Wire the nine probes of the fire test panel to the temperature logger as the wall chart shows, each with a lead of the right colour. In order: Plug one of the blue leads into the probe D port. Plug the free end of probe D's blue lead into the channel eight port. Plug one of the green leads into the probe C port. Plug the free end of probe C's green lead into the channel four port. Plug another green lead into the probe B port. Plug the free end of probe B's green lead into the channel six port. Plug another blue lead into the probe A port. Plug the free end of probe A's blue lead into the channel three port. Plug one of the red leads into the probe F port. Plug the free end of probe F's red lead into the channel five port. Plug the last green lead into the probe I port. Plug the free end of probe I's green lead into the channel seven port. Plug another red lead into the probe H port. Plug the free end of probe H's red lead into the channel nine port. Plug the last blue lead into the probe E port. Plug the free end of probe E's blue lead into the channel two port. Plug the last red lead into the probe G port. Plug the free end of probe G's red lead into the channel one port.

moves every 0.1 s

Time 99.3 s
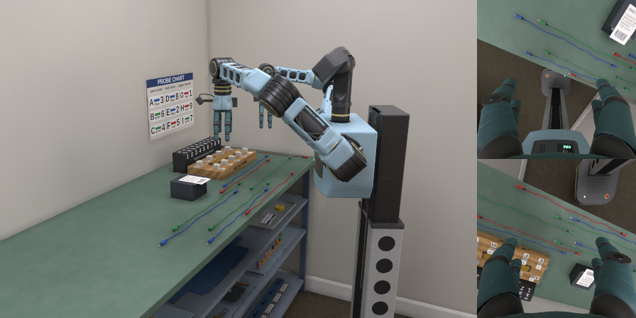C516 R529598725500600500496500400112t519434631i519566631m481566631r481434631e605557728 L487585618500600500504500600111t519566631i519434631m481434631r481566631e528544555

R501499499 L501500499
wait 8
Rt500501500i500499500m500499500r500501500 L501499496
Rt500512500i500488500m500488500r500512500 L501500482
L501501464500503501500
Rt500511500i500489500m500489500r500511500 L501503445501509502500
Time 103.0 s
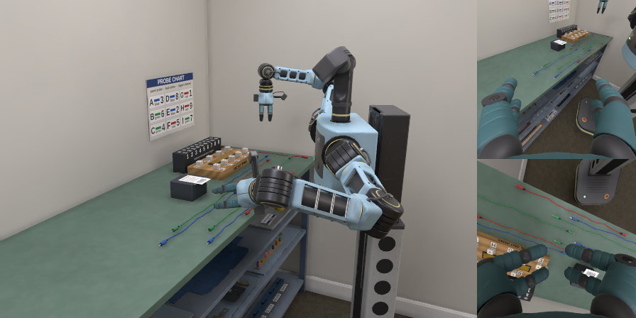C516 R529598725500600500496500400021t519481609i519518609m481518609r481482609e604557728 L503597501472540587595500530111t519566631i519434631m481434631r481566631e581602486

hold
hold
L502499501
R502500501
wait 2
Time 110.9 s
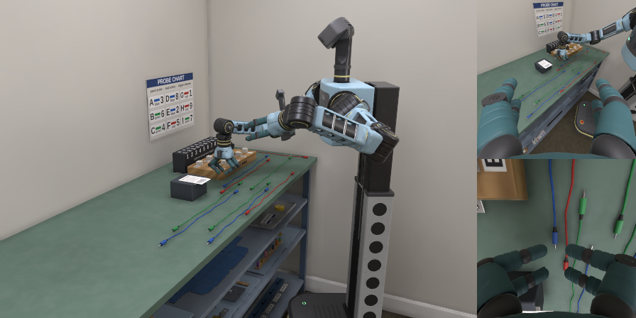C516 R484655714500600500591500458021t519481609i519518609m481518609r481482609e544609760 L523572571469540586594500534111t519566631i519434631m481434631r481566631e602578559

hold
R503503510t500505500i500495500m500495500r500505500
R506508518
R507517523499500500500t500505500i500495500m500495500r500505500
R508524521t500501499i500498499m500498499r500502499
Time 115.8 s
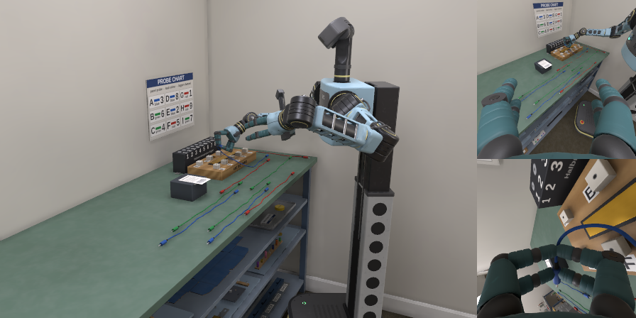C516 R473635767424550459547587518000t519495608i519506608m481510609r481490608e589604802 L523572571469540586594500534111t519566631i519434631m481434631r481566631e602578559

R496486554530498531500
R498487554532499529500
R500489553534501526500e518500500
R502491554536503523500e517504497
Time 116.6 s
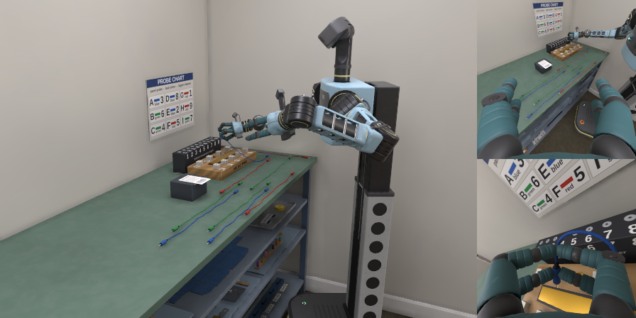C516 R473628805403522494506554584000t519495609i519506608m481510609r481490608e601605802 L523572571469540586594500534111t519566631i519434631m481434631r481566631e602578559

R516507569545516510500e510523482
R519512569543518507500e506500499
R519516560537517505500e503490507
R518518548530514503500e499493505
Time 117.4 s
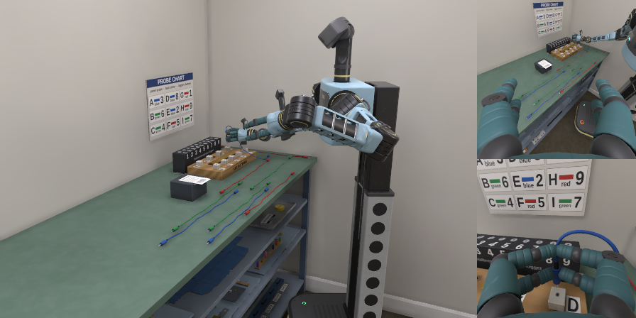C516 R480637833404506526526500597000t519494609i519506608m481510609r481490608e603607800 L523572571469541586594500534111t519566631i519434631m481434631r481566631e601578559

hold
hold
hold
hold
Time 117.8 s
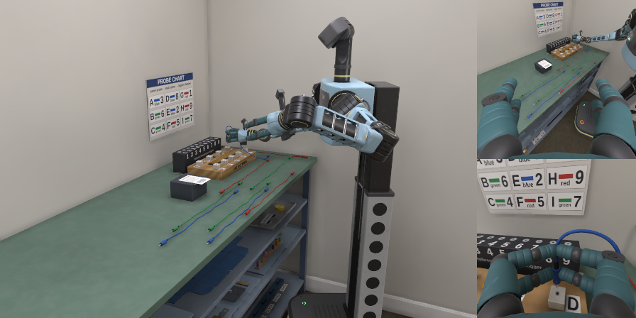C516 R481637833404506526526500596000t519494609i519506608m481510609r481490608e603607800 L523572571469541586594500534111t519566631i519434631m481434631r481566631e602578559

hold
hold
R501500501
R501502501
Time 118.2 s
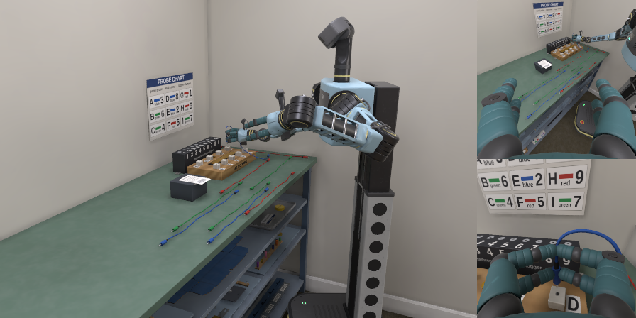C516 R480638833404506526526500596000t519494609i519506608m481510609r481490608e603607800 L523572571469541586594500534111t519566631i519434631m481434631r481566631e601578559

R501505501
R501507501
R502507501
R502507500499500500500
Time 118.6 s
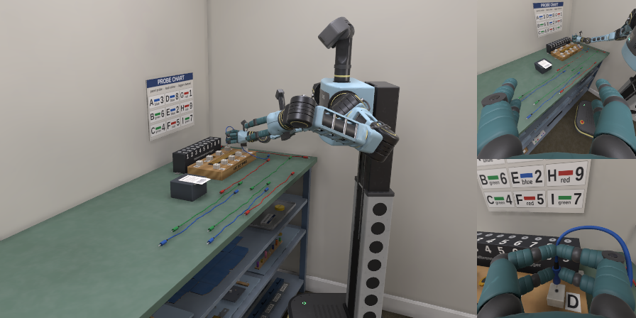C516 R480640833404506526526500597000t519494609i519506608m481510609r481490608e602607801 L523572571469541586594500534111t519566631i519434631m481434631r481566631e601578559

R501506500
R501506500
R501507500
R501507500
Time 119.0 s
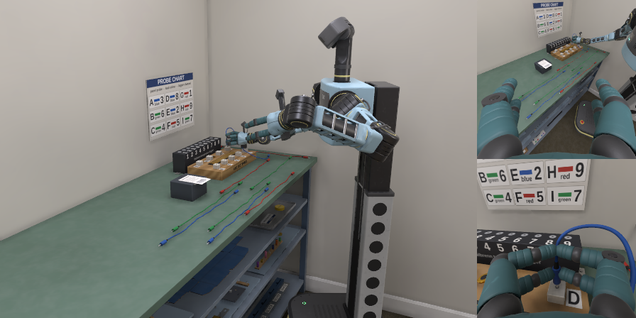C516 R481642833404506526526500596000t519494609i519506608m481510609r481490608e601607801 L523572571469541586594500534111t519566631i519434631m481434631r481566631e601578559

R501507501
R501508501
R501510501
R501510501
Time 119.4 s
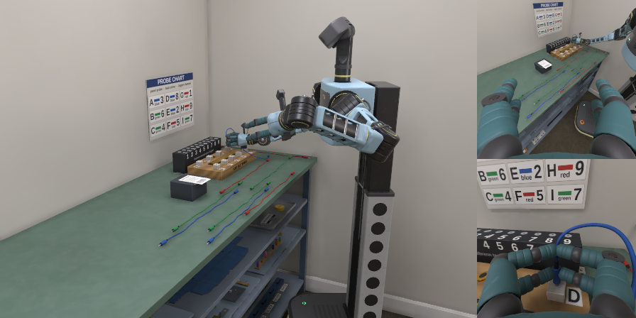C516 R481643833404505526526500596000t519494609i519506608m481510609r481490608e600607801 L523572571469540586594500534111t519566631i519434631m481434631r481566631e601578559

R501512501
R500513501
R500512501
R500511501
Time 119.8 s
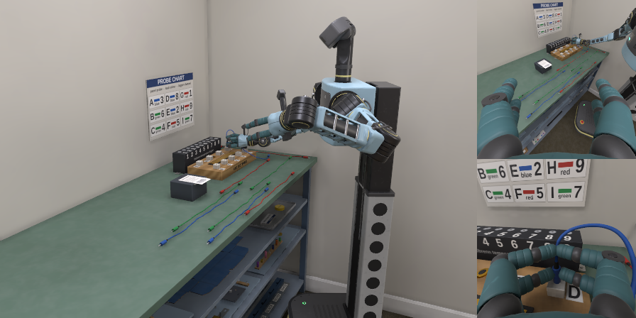C516 R481645833404506526526500596000t519494609i519506608m481510609r481490608e599608800 L524572571469540586594500534111t519566631i519434631m481434631r481566631e602578559

R499505501
R499503501
R499501501
R499500501
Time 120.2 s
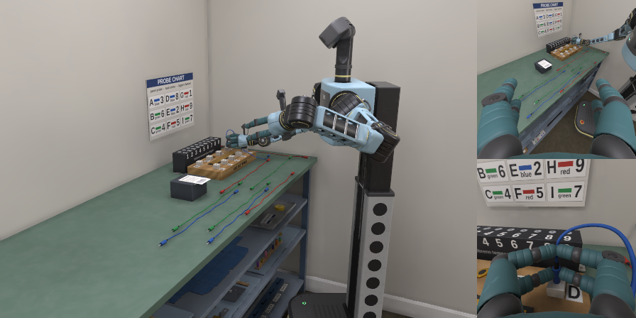C516 R481645833404506526526500596000t519494609i519506608m481510609r481490608e599608800 L523572571469540586594500534111t519566631i519434631m481434631r481566631e601578559

hold
R500500501
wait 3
Rt500508492i500487488m500486488r500514488
Rt500500497i500496495m500494495r500506495
Rt500491499i500508499m500504499r500496499
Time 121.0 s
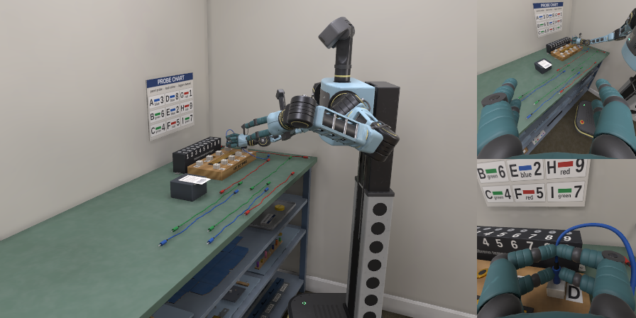C516 R481645833404506526526501597000t519494608i519506608m481510609r481490608e600607801 L523572571469540586594500534111t519566631i519434631m481434631r481566631e601578559

Rt500488501i500512501m500508501r500492501
Rt500487502i500514502m500509501r500491501
Rt500493501i500509502r500492501
Rt500498500i500504500m500503500r500497500
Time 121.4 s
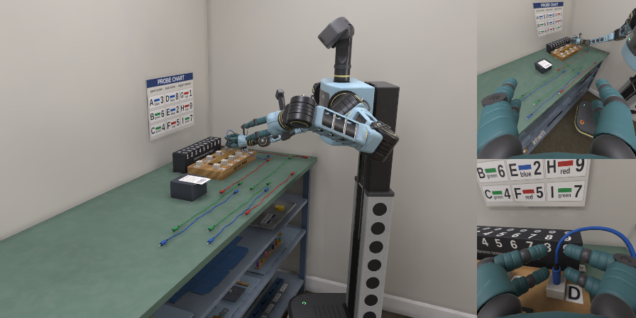C516 R481645833404506526526501596019t519482609i519517609m481517609r481483609e600608800 L523572571469541586594500534111t519566631i519434631m481434631r481566631e601578559

Ri500501500
R504498499i500499500m500499500r500501500
R510496498
R514492496
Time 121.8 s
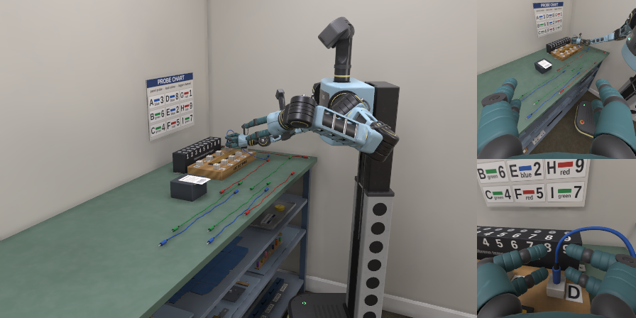C516 R482645833404506526526501596021t519481609i519519609m481519609r481481609e601607801 L523572571469541586594500534111t519566631i519434631m481434631r481566631e602578559

R515486495
R513475498497501503500
R511461502490502507500
R509449506480504512500
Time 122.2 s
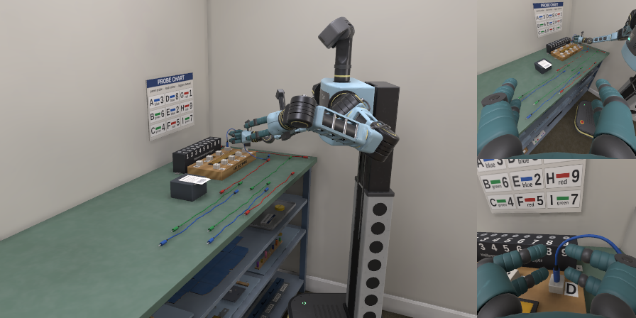C516 R486637832404505527527505596021t519481609i519518609m481518609r481481609e608606800 L523572571469540586594500534111t519566631i519434631m481434631r481566631e601578559

R509442507470505517500
R510443506463505520500
R510448503459504521500
R509455499457503521500
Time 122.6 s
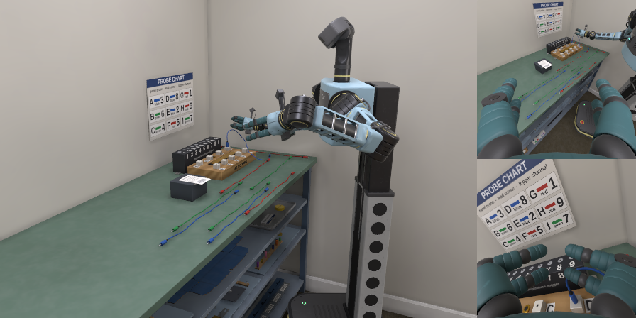C516 R489619834405498532527547584021t519481609i519518609m481518609r481481609e614608798 L523572571469541586594500534111t519566631i519434631m481434631r481566631e601578559

R507462495456501520500
R506468493455500520500
R505472491454499519500
R505476489454499518500
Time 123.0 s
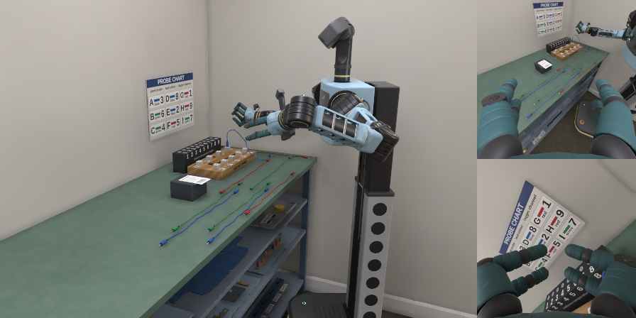C516 R491607832407494535512587547021t519481609i519518609m481518609r481481609e617605799 L523572571469541586594500534111t519566631i519434631m481434631r481566631e601578559

R505480488454499516500
R505485487454499515500
R504488487454499514500
R504492487453499513500
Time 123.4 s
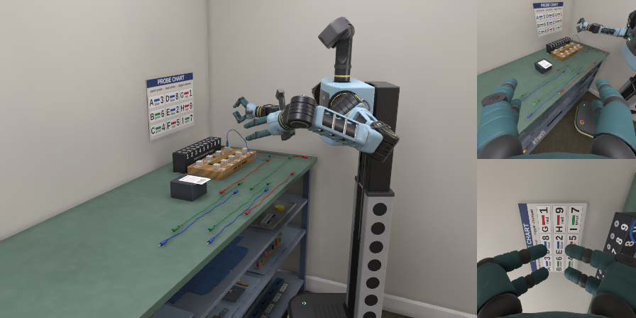C516 R492601828407497536495600495021t519481609i519518609m481518609r481481609e620603799 L523572571469540586594500534111t519566631i519434631m481434631r481566631e601578559

R504494487453500512500
R504498487452500511500
R504501487452501510500
R505504489452503508500
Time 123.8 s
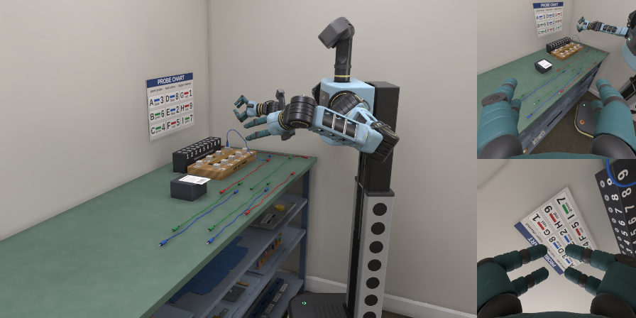C516 R494600824407506536483580443021t519481609i519518609m481518609r481481609e621602799 L523572571469541586594500534111t519566631i519434631m481434631r481566631e601578559

R506508490452505506500
R507512493453507504500
R508517495453509503500
R509522499453511500500
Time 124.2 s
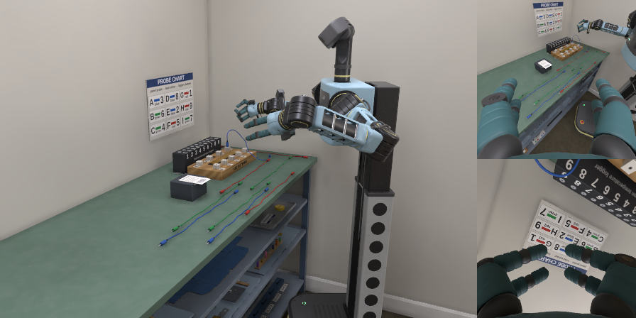C516 R496604821409521535473536411021t519481609i519518609m481518609r481481609e622603798 L523572571469541586594500534111t519566631i519434631m481434631r481566631e601578559

R511526504454514498500e496509495
R515531510455518495500
R519535516457521492500
R525540522460525488500
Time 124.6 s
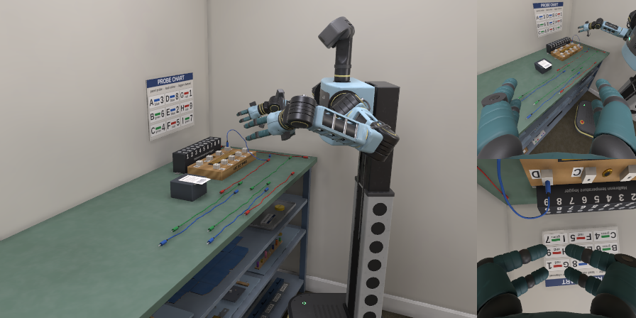C516 R500615823417544535456489411021t519481609i519518609m481518609r481481609e620606796 L523572571469541586594500534111t519566631i519434631m481434631r481566631e602578559

R530543527463528485500
R537544532466531482500
R542543535469532480500
R548542535472534478500
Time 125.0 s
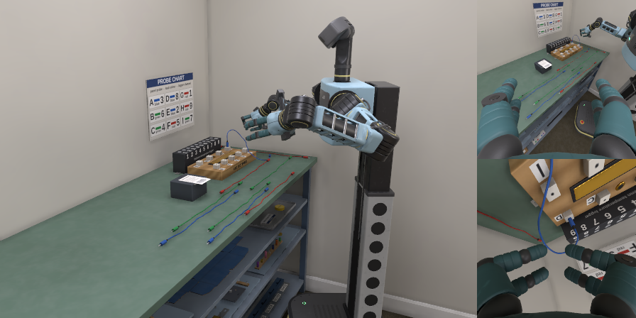C516 R510628832437569536430469436021t519481609i519518609m481518609r481481609e617607797 L523572571469540586594500534111t519566631i519434631m481434631r481566631e602578559

R552539532473535477500
R555536526474535476500
R555532517474535477500
R550529505474533478500
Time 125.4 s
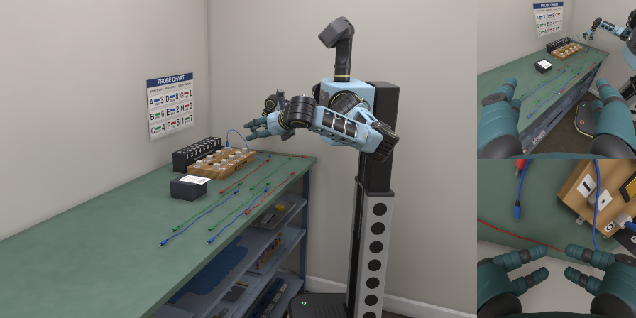C516 R530643842475593526404479485021t519481609i519518609m481518609r481481609e613606799 L523572571469540586594500534111t519566631i519434631m481434631r481566631e602578559

R542527493473531481500
R530525487477525486500
R519523488484517491500
R510518492492509495500
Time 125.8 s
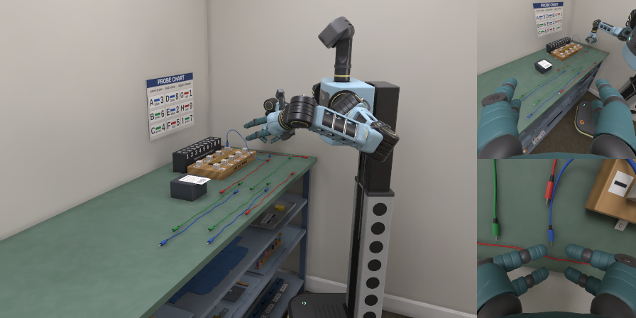C516 R542652839497600503402497519021t519481609i519518609m481518609r481481609e609606800 L523572571469541586594500534111t519566631i519434631m481434631r481566631e602578559

hold
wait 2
R501500500
hold
R501501499t500505500i500495500m500495500r500505500
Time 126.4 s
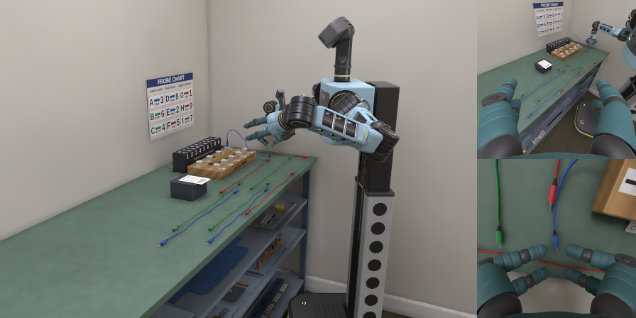C516 R543655838499600500402499522021t519481609i519518609m481518609r481481609e609607799 L523572571469541586594500534111t519566631i519434631m481434631r481566631e602578559

R500504492500497499500e503499500
R500509485499493499500i500495500m500495500r500505500e505500499
R499518482499492499500t500501500i500499500m500499500r500501500
R500525485499493500500t500503499i500496498m500495498r500504498
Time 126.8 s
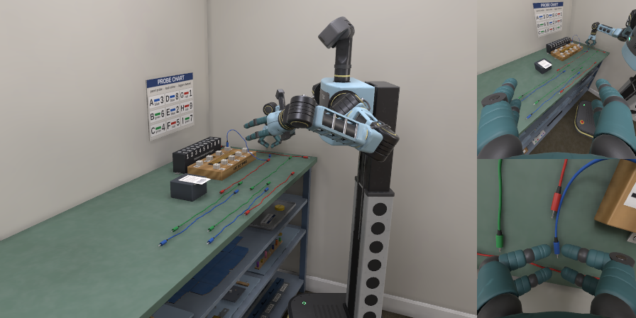C516 R542658834500600500401500516011t519486609i519513609m481514609r481486609e610607799 L523572571469541586594500534111t519566631i519434631m481434631r481566631e601578559

R500529490500495500500t500501500i500499500m500499500r500501500
R501528496t500502499i500496498m500496498r500504498
R501523499t500499501i500501501m500500501r500499501
R501518500t500502499i500497499m500497498r500503499
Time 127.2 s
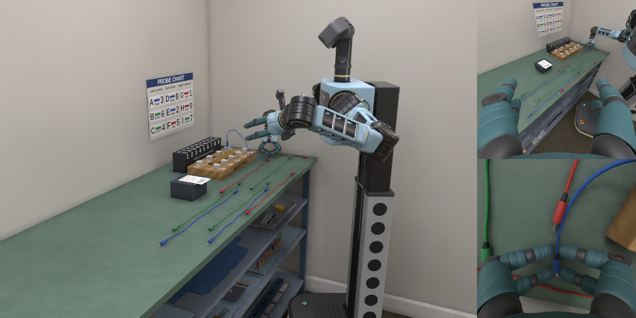C516 R542667832501600500401501512007t519488608i519511608m481511608r481488608e610609797 L523572571469541586594500534111t519566631i519434631m481434631r481566631e601578559

R501515500t500500501i500501501m500501501r500500501
R501513500
R501509500t500500501
Rr500499501
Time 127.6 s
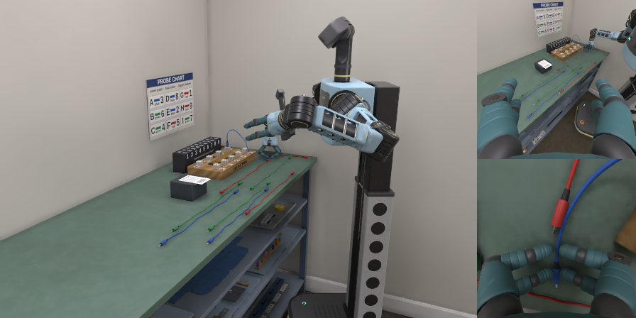C516 R542672831501600500401500512008t519488609i519511608m481512608r481488608e610610797 L523572571469540586594500534111t519566631i519434631m481434631r481566631e601578559

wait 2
Rm500500501r500500501
R500503500
hold
Ri500500501m500500501r500500501
hold
Rt500499501
hold
Ri500501501
R501504500t500505501i500495501
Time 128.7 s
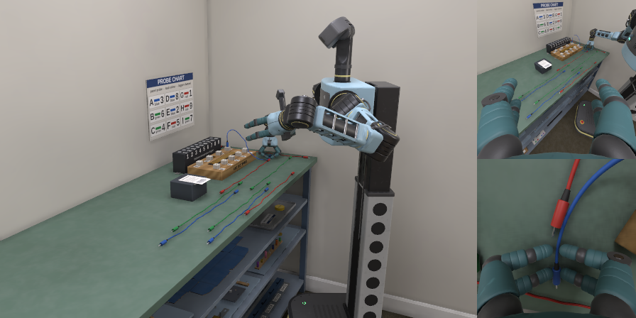C516 R542672831500600500401500512007t519488609i519511609m481512609r481488609e610610797 L523572571469540586594500534111t519566631i519434631m481434631r481566631e601578559

R501505500t500505500
Ri500495500
Rt500505500i500495500
R501506501i500495500
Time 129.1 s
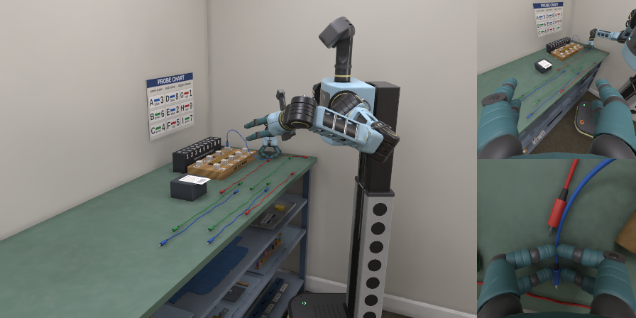C516 R542672831500600500401500512000t519493609i519507609m481512609r481488609e610610797 L523572571469540586594500534111t519566631i519434631m481434631r481566631e602578559

Rt500501500i500499500r500501500
R501505501t500504497i500493495m500493496r500507496
Rt500508493i500487489m500486490r500513490
R501500501t500510491i500484486m500483487r500517487
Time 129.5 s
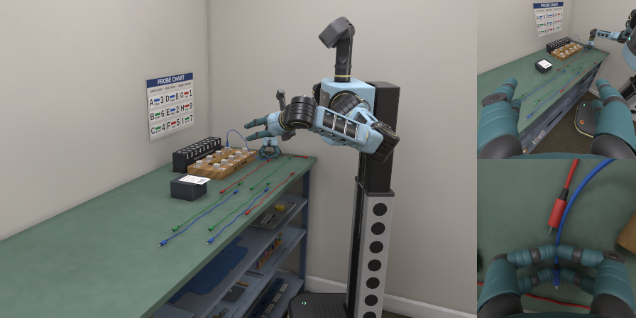C516 R542672831500600500401500512000t519494608i519506608m481510608r481489608e610611797 L523572571469540586594500534111t519566631i519434631m481434631r481566631e602578559

R500493501
R500484501
R500475501i500486488r500515488
R495465502500503503500
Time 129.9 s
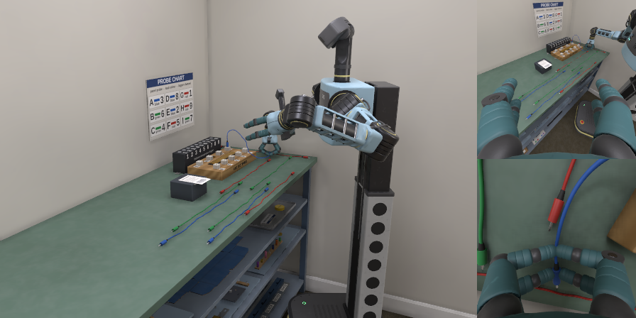C516 R542666832500600500401500512000t519494608i519506608m481510608r481490608e610610797 L523572571469541586594500534111t519566631i519434631m481434631r481566631e601578559

R486455503500506507500
R474448504500513513500
R462445504500520520500
R453445505499526526500
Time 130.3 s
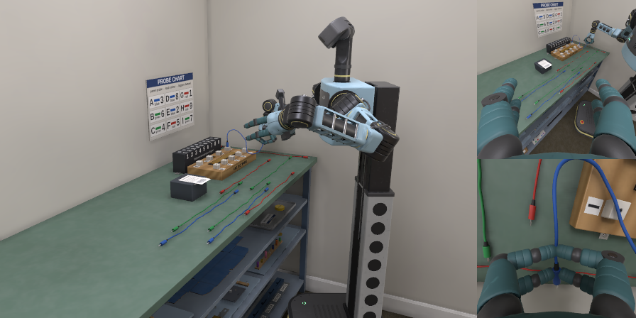C516 R532649833484599502405484528000t519494607i519506608m481510608r481490608e609609798 L523572571469541586594500534111t519566631i519434631m481434631r481566631e601578559

R448447504497531530500
R447449504493533533500
R446452504490534535500
R445454505487533536500
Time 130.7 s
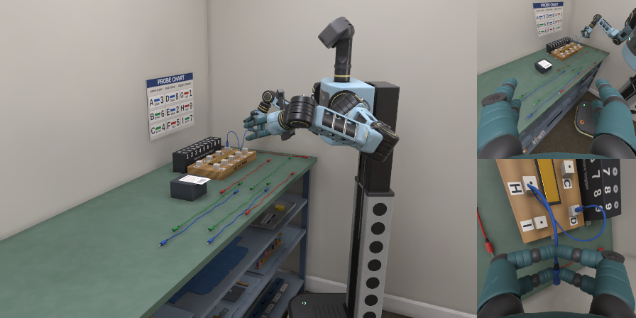C516 R516634834455589506429460558000t519495607i519506608m481510608r481490608e602614795 L523572571469541586594500534111t519566631i519434631m481434631r481566631e601578559

R444456506484531537500
R441459506482529538500
R438462506480526539500t500509493
R435466506480523540500
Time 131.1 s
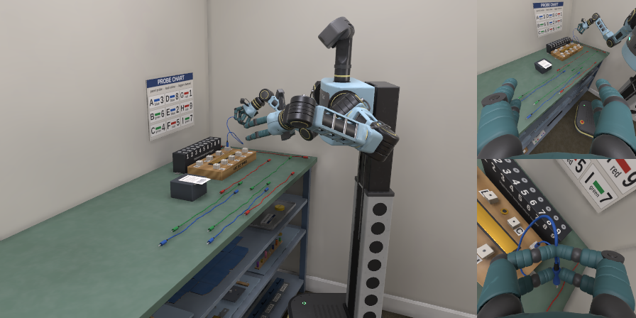C516 R492618836422561511478455587000t519495607i519505608m481510608r481490608e590620789 L523572571469541586594500534111t519566631i519434631m481434631r481566631e601578559

R432472506479520540500
R429482506479518541500
R426495505479517541500
R431511504480515537500
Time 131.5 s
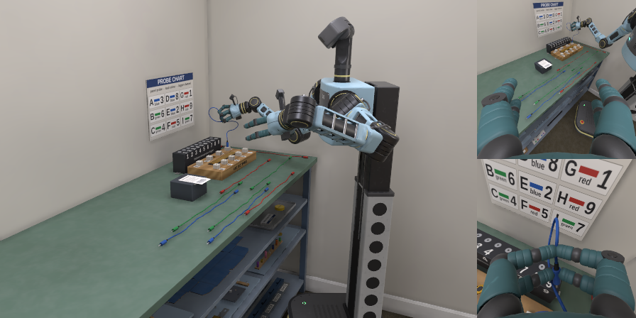C516 R468612838405525518512477597000t519495607i519505608m481510608r481490608e574622779 L523572571469541586594500534111t519566631i519434631m481434631r481566631e602578559

R442529501481513530500
R459538499484511521500
R476540498489508512500
R489534498494505506500
